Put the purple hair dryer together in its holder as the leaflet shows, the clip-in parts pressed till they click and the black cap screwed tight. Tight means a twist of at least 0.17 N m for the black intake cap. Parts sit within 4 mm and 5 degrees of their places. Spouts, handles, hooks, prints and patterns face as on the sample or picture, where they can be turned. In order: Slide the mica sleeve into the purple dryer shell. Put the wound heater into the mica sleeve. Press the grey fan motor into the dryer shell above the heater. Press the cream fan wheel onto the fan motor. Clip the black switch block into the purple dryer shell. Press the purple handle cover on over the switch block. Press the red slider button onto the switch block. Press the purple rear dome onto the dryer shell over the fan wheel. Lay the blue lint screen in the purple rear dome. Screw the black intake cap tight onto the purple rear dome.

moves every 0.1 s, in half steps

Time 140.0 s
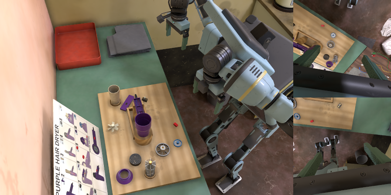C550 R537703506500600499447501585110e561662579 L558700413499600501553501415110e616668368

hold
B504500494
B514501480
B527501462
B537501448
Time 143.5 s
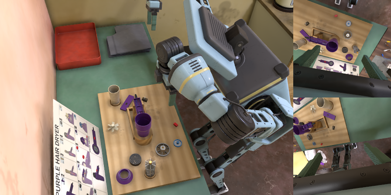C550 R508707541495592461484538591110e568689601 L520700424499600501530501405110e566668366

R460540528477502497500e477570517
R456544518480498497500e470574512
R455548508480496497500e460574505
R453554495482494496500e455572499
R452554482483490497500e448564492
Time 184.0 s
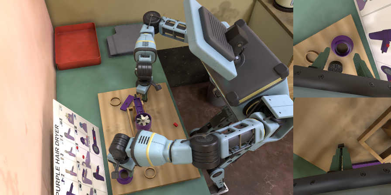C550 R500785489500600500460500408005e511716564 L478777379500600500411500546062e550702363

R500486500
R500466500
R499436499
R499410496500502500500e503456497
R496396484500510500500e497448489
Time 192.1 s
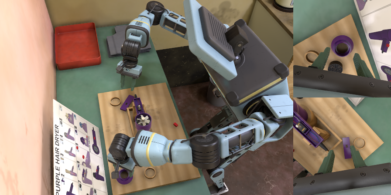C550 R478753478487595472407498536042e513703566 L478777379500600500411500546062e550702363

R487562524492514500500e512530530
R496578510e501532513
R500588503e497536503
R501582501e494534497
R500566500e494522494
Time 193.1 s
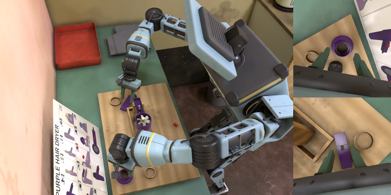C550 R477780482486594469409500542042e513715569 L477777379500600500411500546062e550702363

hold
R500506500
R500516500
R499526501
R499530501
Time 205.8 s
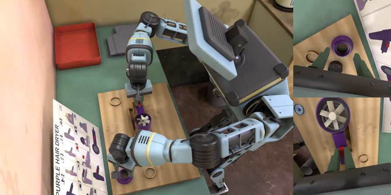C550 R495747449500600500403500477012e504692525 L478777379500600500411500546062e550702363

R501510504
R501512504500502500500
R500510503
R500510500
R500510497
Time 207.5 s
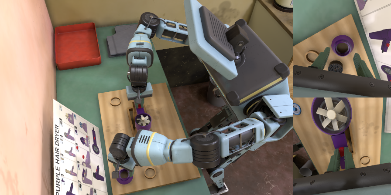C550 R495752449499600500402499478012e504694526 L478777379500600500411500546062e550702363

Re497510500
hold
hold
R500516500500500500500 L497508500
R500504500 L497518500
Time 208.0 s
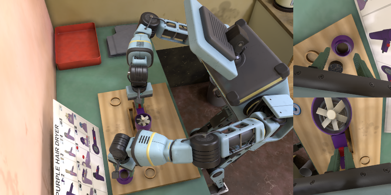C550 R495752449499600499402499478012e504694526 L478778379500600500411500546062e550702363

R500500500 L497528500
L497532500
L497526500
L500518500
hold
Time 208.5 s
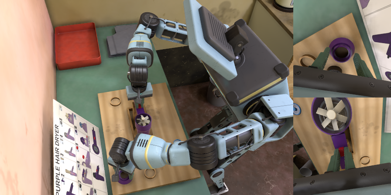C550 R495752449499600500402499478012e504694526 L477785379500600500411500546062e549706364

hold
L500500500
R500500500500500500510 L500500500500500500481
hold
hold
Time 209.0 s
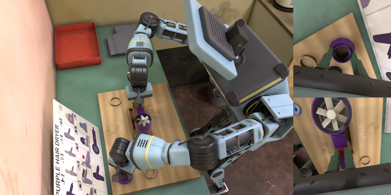C550 R495752449500600500402500478012e504694526 L477785379500600500411500546046e549706363

hold
hold
hold
hold
hold
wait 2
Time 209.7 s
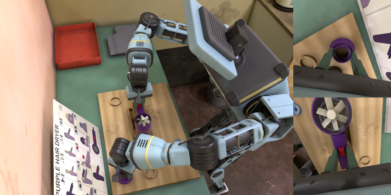C550 R495752449499600500402499478022e504694526 L477785379500600500411500546046e549706363

R500488500 L500486500
R500472500 L500466500
R501458504 L501436504
R500452514 L506416511
R497458542 L511404528
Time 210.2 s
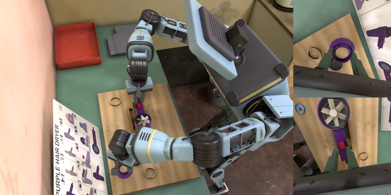C550 R495743451499600499402499478022e505691528 L478770381500600500411500546046e550699363

R496468571e512486567 L521408547e515436510
R498480592e516492588 L526416564
R499488599e519500591 L532426575
R499492588501500499500 L534434584
R496496571 L536440585
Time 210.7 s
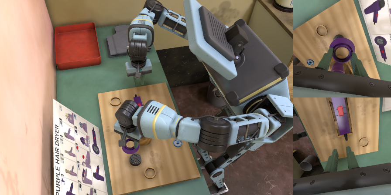C550 R494738474499600500402499478022e509690549 L486749400500600500411500546046e554683367

R498496547 L536442585
R500498528501500499500 L537446587
R500498514 L537452587
L536462585
L530484571500500500500e494494523
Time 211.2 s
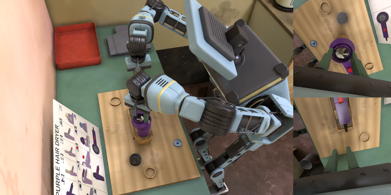C550 R494738480500600500402500478022e511691555 L496736423500600500411500546046e556673376

L523504555e489508514
L512518530
L504520513
L501514504
L500506500
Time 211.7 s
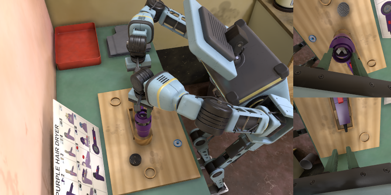C550 R494738480500600500402500478022e511691555 L498740429500600500411500546046e554675378

hold
hold
L500508500
L501518501
L501522501
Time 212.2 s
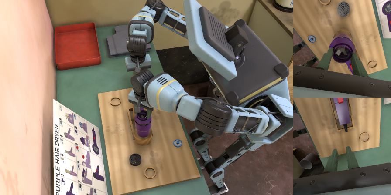C550 R494738480500600500402500478022e511691555 L498743429500600500411500546046e554676378

L500518500
L500514500
L501512501
L500512503
L499514501
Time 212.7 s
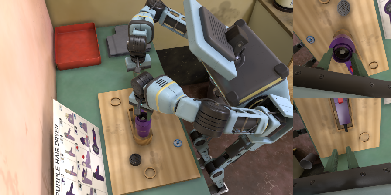C550 R494738480500600500402500478022e511691555 L498746429500600500411500546046e553677377

L500520500
L500530500
L500536500
L500540500
hold
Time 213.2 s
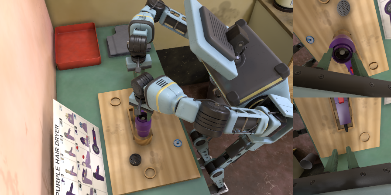C550 R494738480500600500402500478022e511691555 L498746429499600500411499545047e553678377

L500536500
R496502499
hold
L500534500
L500520500
L500506500500500500510
L500502500500500500508
hold
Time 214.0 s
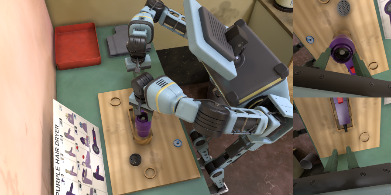C550 R494738480500600500402500478022e511691555 L498746429499600500411499545056e553677377

hold
hold
hold
L500488500
L500474500
L504456499
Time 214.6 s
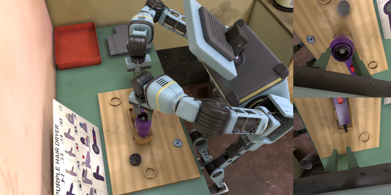C550 R494738480500600500402500478022e511691555 L498744429499600500411499546055e553676377

L511448497500500500469
L530460493
L550484491e524486468
L569510488e525500451
L582530484e523514441
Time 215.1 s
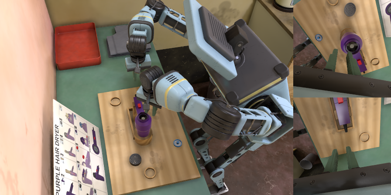C550 R494738480500600500402500478022e511691555 L508737427499600500411499546024e559672370

L582542484e519522442
L578546485e518520452
L574556487e517514463
L571568487500500497500
L564578488
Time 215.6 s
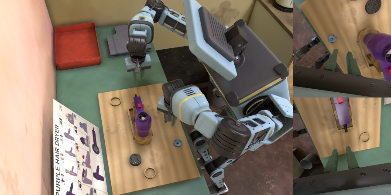C550 R494738480500600500402500478022e511691555 L529751424499600500411499545024e564677358

L554586489
L540590492
L528592495
L517582497e474532508
L510566499
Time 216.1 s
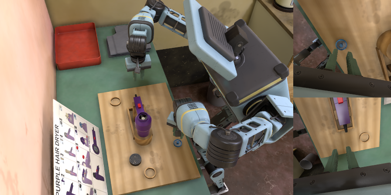C550 R494738480500600500402500478022e511691555 L539775422500600500411500545024e560686356

L504544499
L501528499
L500512500
hold
hold
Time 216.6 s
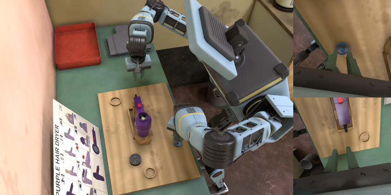C550 R494738480500600500402500478022e511691555 L540781422500600500411500545024e558689357

L500500500
L500502500
L500508500
L500514500
L499524501
L499530501
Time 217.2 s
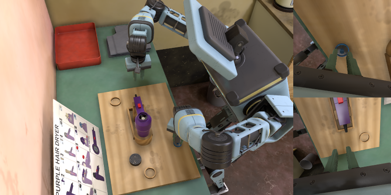C550 R494738480500600500402500478022e511691555 L540785422500600500411500545024e557691357

L500526500
L500516500
L500506500
hold
L500500500500500500485
hold
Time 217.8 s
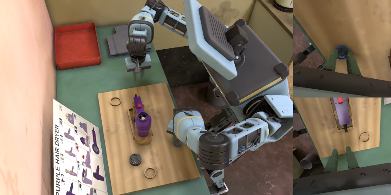C550 R494738480500600500402500478022e511691555 L540788422500600500411500545023e555694358

hold
hold
hold
hold
L500486500
L500470500
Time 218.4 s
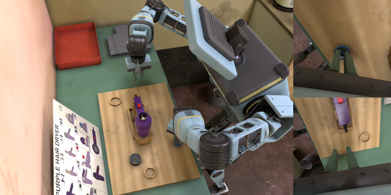C550 R494738480500600500402500478022e511691555 L540786422500600500411500545011e556693358

L497442500e520460497
L493420501
L486404503
L477402503
L467402504
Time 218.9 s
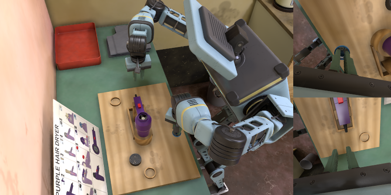C550 R494738480500600500402500478022e511691555 L536763422500600500411500546011e562682356

L459404507
L446412508
L435422511
L422434512e484482538
L414444512
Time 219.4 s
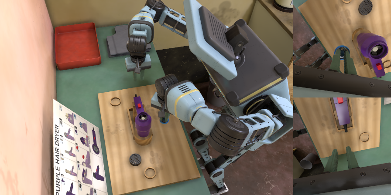C550 R494738480500600500402500478022e511691555 L519742425500600500411500546011e563676361

L414458512
L416472512
L424488510
L433502509
L459512507
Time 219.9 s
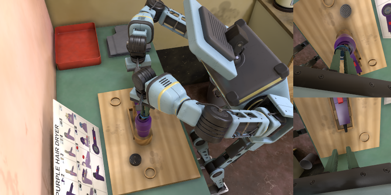C550 R494738480500600500402500478022e511691555 L499737428501600500411500546011e554678373

L482516501
L494510500
hold
hold
L501506504
L503510506
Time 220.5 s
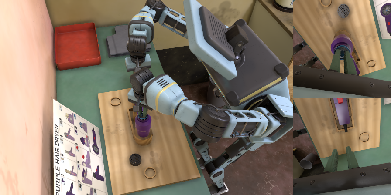C550 R494738480500600500402500478022e511691555 L498739428500600500411500545011e553680375

L503512506
L501510507
L500510506
L501510504
L503510503
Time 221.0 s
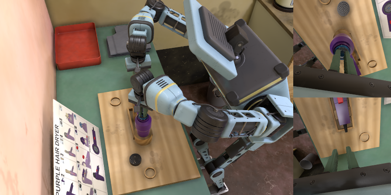C550 R494738480500600500402500478022e511691555 L498742429500600500411500546011e552681375

L501508501
L500514500
L499516499
L500512500
hold
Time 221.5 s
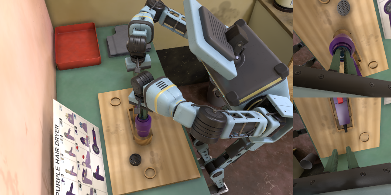C550 R494738480500600500402500478022e511691555 L498745430500600500411500545011e551682375

hold
hold
L500502500
L500502500500500500503
hold
hold
L500500500
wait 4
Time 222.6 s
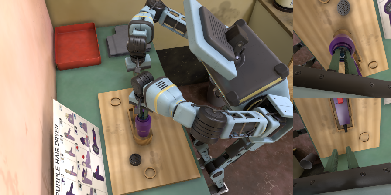C550 R494738480500600500402500478022e511691555 L498745430500600500411500545014e551682375

L500486500
L500470500
L499452496500496500500
L497446489500492500540
L492466472500482500540
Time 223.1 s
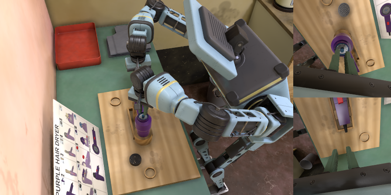C550 R494738480500600500402500478022e511691555 L498736429500600500410500543018e553678375

R500500500 L486496455500472500540
L481528440500462500538
L478552432500456500500
L480568430500454500500e503522469
L481576432499456501500
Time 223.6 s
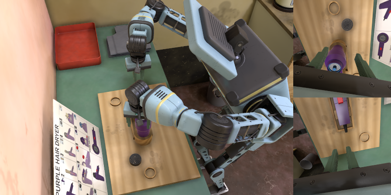C550 R494738480500600500402500478022e511691555 L493744413500600500400500509070e555682368

L482584439499462501500
L484590446500466500500
L488594459500474500500
L490594470500480500500
L495584483499488501500
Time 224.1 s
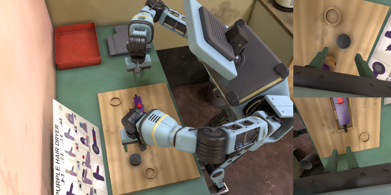C550 R494738480500600500402500478022e511691555 L489769400500600500402500481070e553693362

L496568490499494501500
L499548496
L499530499
L500512500
hold
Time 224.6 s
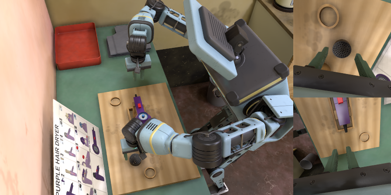C550 R494738480500600500402500478022e511691555 L489780399500600499402500478070e551699362

hold
L500510500
L500520500
L501532501
L501538501
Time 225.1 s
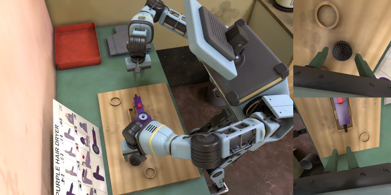C550 R494738480500600500402500478022e511691555 L489785399500600499402500478070e550701362

L500532500
L500520500
L500510500
hold
hold
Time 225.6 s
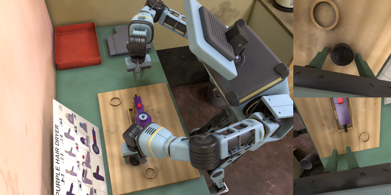C550 R494738480500600500402500478022e511691555 L489789399500600499402500478070e549704363

L500498500500498500481
hold
hold
hold
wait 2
L500488500
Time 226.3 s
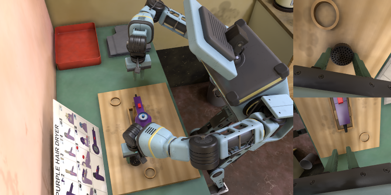C550 R494738480500600500402500478022e511691555 L489789399500600499403500477055e549703363

L500472500
L500446503e508466500
L501424504e513452502
L503408506
L503402509
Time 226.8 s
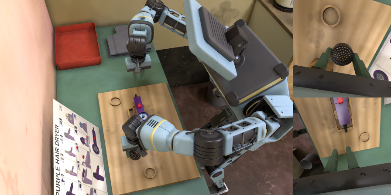C550 R494738480500600500402500478022e511691555 L489773399499600499403499477055e552694362

L505400514
L505400520
L510404530501498499500
L512410538501496499500
L516426548500496500500
